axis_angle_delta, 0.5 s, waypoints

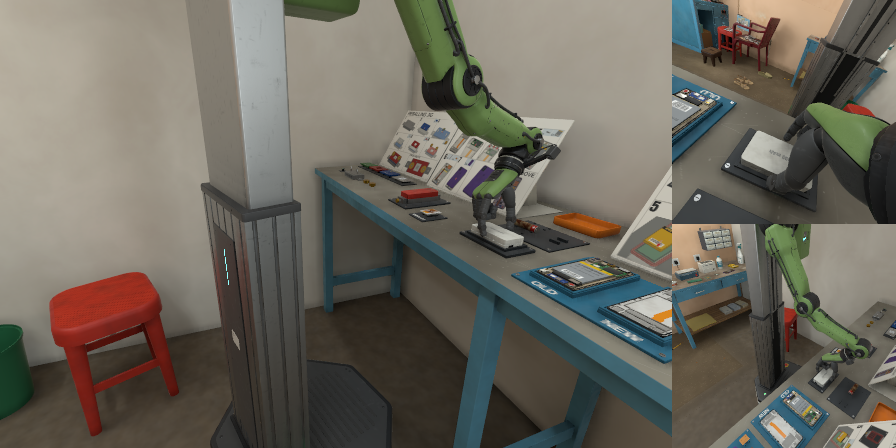R 379 -265 37, -5 -25 -97, -97 26 -1, 40, tips 15 9 124, 15 84 125, 7 43 74, -10 40 66. Base. Camera -344 -649 319, 54 77 -35, 82 -57 0

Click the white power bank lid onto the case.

position: 0.0 0.0 0.7; rotation: -0.20 -0.97 0.15 2.4; gripper: 4.0; thumb: 0.0 0.0 0.0; index: 0.0 0.0 0.0; middle: 0.0 0.0 0.0; ring: 0.0 0.0 -0.1
base: 0.0 0.0 0.0
